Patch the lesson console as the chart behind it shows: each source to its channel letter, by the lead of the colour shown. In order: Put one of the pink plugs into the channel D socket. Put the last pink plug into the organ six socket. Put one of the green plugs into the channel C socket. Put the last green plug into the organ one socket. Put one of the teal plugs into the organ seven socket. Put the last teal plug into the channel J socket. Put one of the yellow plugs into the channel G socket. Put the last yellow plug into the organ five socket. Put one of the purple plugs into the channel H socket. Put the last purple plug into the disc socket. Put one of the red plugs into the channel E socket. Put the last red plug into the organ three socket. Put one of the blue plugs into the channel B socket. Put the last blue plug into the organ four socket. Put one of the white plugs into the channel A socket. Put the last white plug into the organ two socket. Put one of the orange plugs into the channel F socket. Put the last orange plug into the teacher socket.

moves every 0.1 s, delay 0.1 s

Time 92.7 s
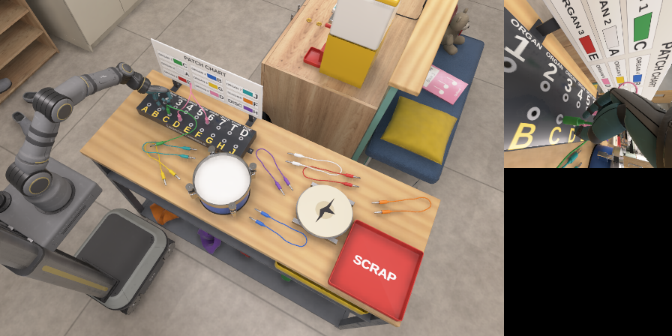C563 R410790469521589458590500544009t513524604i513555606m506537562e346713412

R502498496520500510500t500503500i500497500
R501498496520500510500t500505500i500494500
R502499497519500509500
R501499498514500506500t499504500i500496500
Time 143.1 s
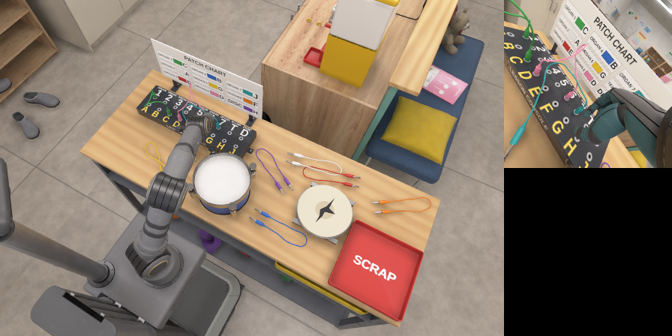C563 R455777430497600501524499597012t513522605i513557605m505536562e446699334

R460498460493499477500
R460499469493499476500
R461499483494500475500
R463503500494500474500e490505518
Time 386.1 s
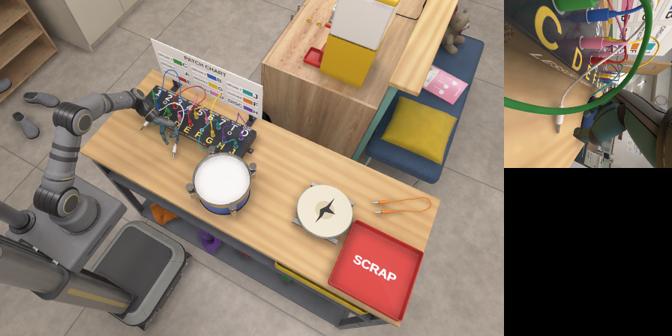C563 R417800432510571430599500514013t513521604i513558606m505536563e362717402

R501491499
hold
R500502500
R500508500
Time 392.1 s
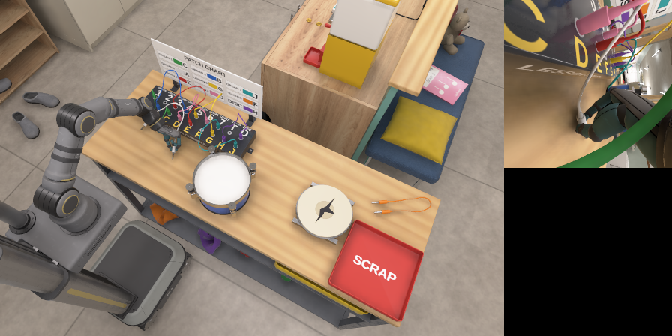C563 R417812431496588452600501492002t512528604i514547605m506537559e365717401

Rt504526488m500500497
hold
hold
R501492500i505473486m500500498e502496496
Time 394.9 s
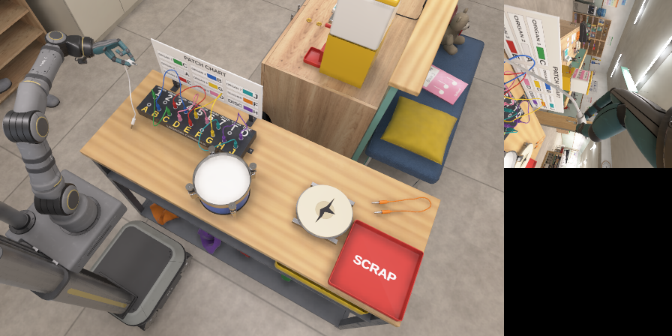C563 R396715462576552461558473577002t513528604i514548606m506538553e345696381

R503439503507488490500
R504439503507489491500
R504439503507488491500
R504439503508489492500
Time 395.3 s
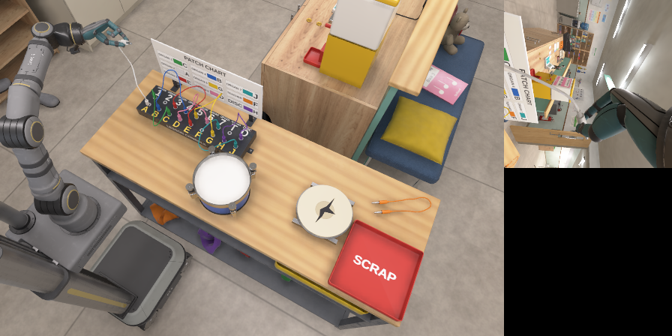C563 R397695464585546475544461581002t513528604i514548606m506538553e345694376

R504440503508488492500
R503440503508489492500
R503442501508490493500
R500446496506492494500
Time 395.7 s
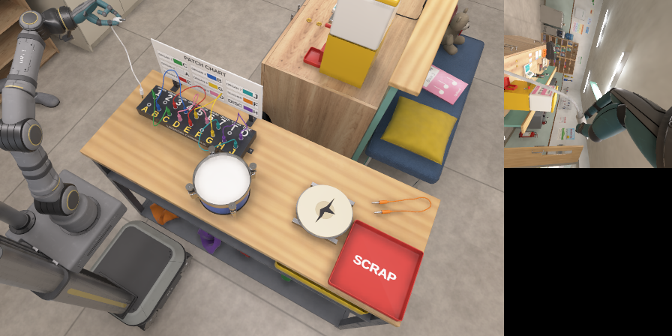C563 R398676466591539490530451582002t513528604i514548606m506538553e345693373

R497453489503494496500
R492462480498497498500
R488471472495501500500
R485481467491504502500
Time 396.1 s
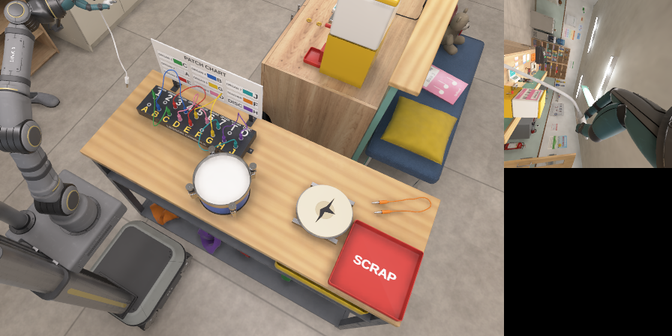C563 R397661462593536496523448582002t513528604i514548606m506538553e345692372

R483488464489507504500
R484494464488508504500
R486498468489508504500
R490500478
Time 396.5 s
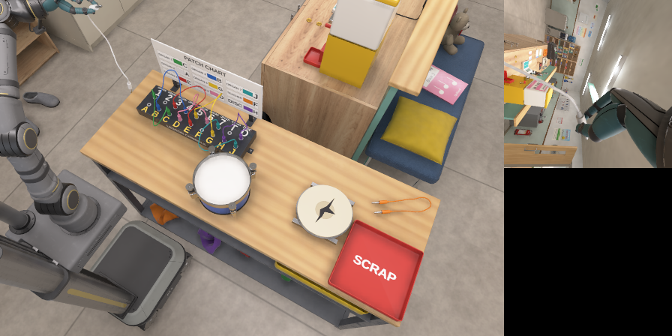C563 R391657450592538486530459586002t513528604i514548606m506538553e344691368

R495500488496503502500
hold
hold
hold
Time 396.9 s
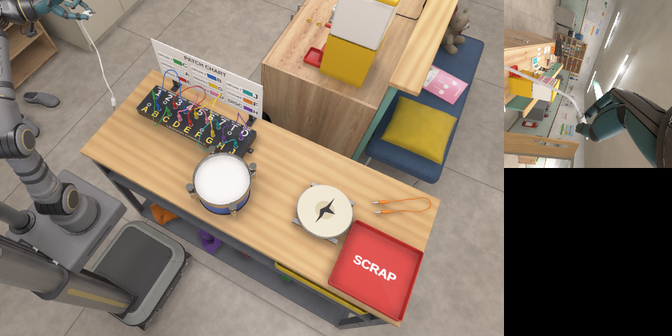C563 R389657446590539481534464587002t513528604i514548606m506538553e343691367

R502500500
hold
hold
hold
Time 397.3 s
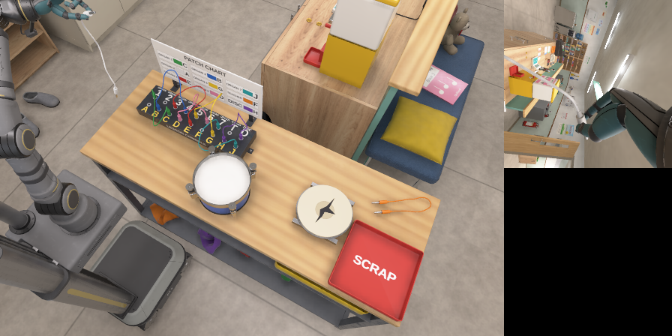C563 R389657446590539481534464587002t513528604i514548606m506538553e343691367

hold
hold
hold
hold
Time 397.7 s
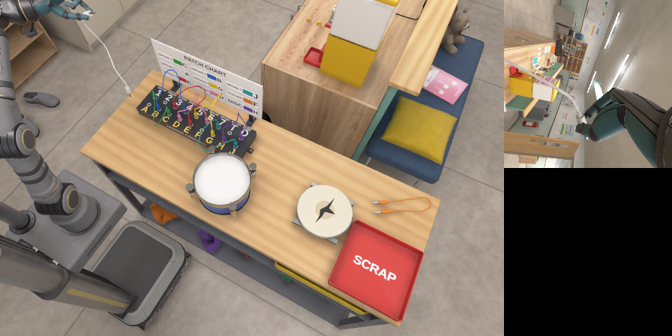C563 R389657446590539481534464587002t513528604i514548606m506538553e343691367

hold
hold
Rt505526488
hold
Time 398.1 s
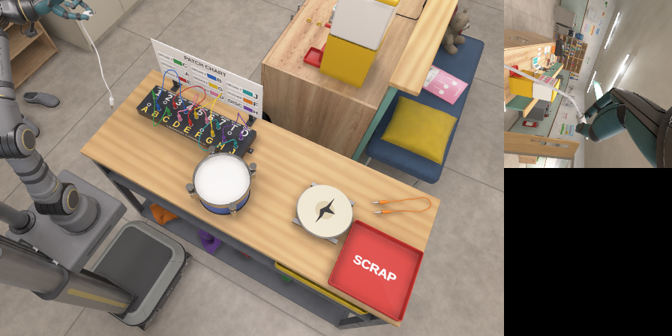C563 R389657446590539481534464587002t513528604i514548606m506538553e343691367

hold
hold
hold
hold
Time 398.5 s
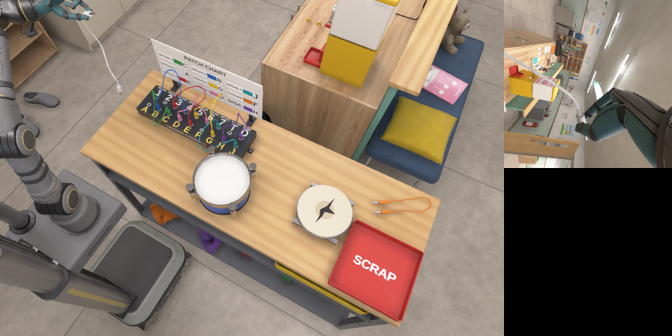C563 R389657446590539481534464587002t514528604i514548606m506538553e343691367

hold
hold
hold
hold
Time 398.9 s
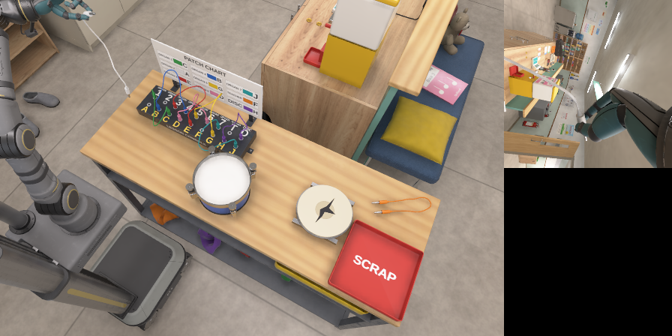C563 R389657446590539481534464587002t515528604i514548606m506538553e343691367

hold
hold
hold
hold
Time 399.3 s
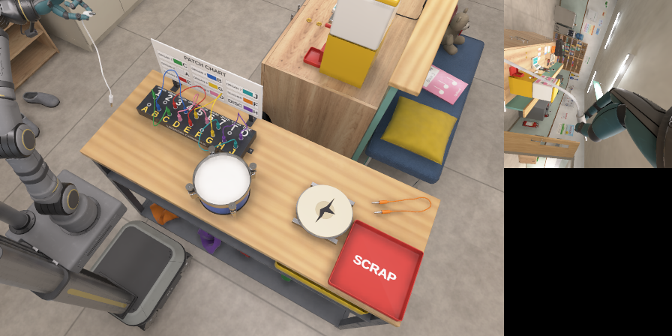C563 R389657446590539481534464587002t515528604i514548606m506538553e343691367

hold
hold
hold
Rt502525489
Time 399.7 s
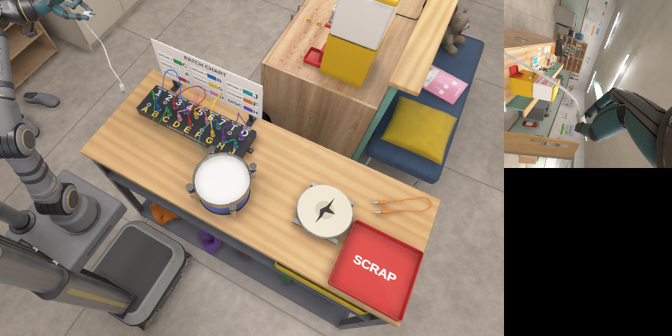C563 R389657446590539481534464587002t515528604i514548606m506538553e343691367

hold
hold
hold
hold
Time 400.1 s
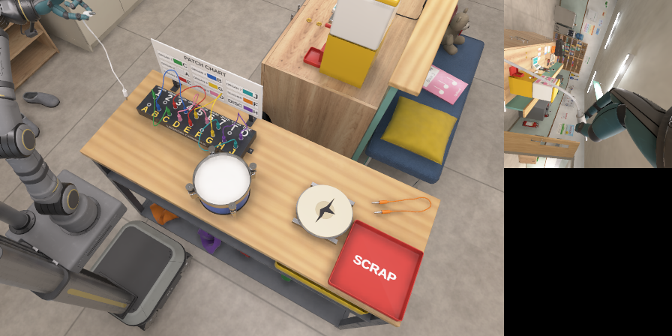C563 R389657446590539481534464587002t514528604i514548606m506538553e343691367

hold
hold
hold
hold
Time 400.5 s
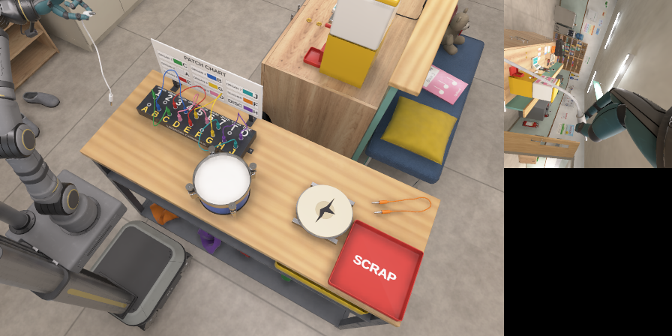C563 R389657446590539481534464587002t514528604i514548606m506538553e343691367

hold
hold
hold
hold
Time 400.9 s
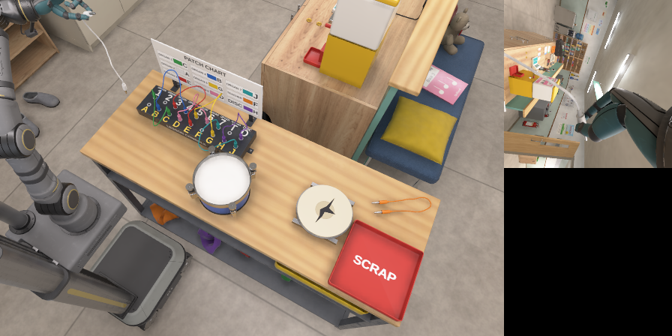C563 R389657446590539481534464587002t514528604i514548606m506538553e343691367

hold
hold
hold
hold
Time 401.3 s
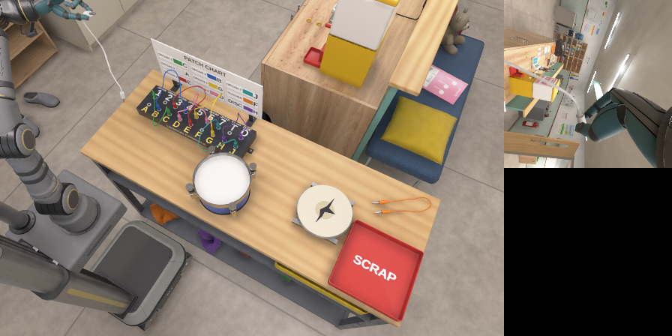C563 R389657446590539481534464587002t514528604i514548606m506538553e343691367

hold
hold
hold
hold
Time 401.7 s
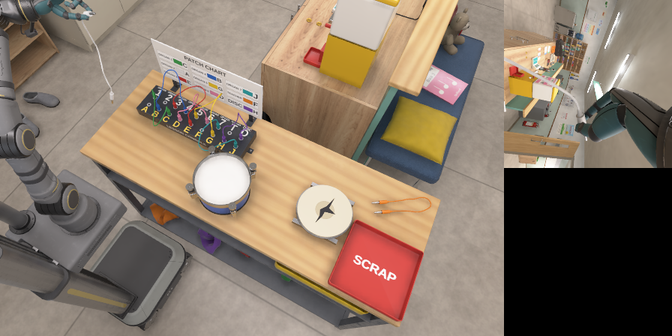C563 R389657446590539481534464587002t514528604i514548606m506538553e343691367

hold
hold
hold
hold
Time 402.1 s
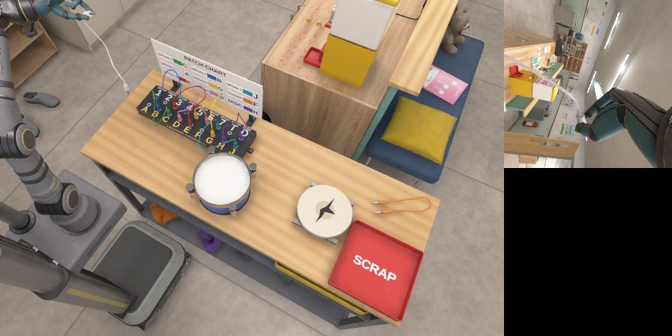C563 R389657446590539481534464587002t514528604i514548606m506538553e343691367

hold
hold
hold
Rt501525489
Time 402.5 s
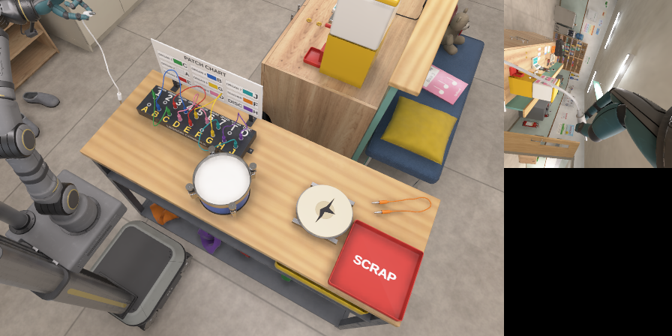C563 R389657446590539481534464587002t514528604i514548606m506538553e343691367

hold
hold
R499509496498502502500
R496519491497505504500
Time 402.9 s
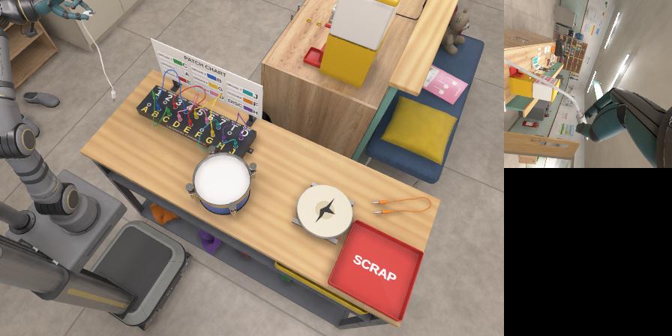C563 R389657446590539481534464587002t512528604i514548606m506538553e343691367

R493531486495508506500
R491538482495510507500
R490546479494512509500
R488551476493513511500
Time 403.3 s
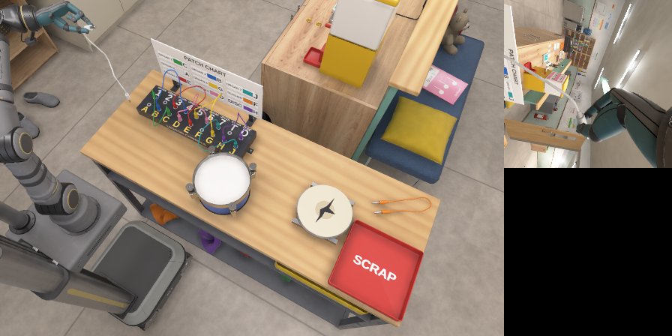C563 R386667441586543471543470585002t512528604i514548606m506538553e343690364

R487555474493515513500
R487557473494516513500
R487557474495516514500
R488557475496515514500
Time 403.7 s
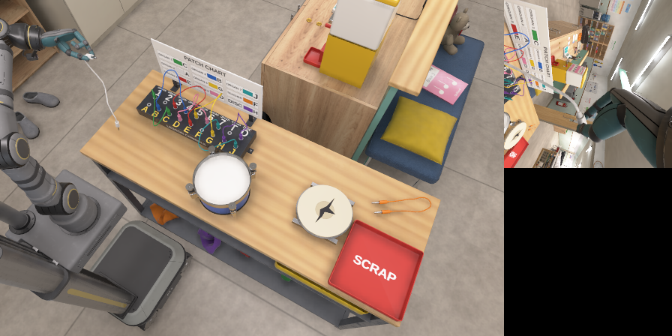C563 R381685432574551455560483578002t512528604i514548606m506538553e342690359

R489556478498514515500t505525489
R491555482500512515500
R493552490504510516500
R495549498508507516500
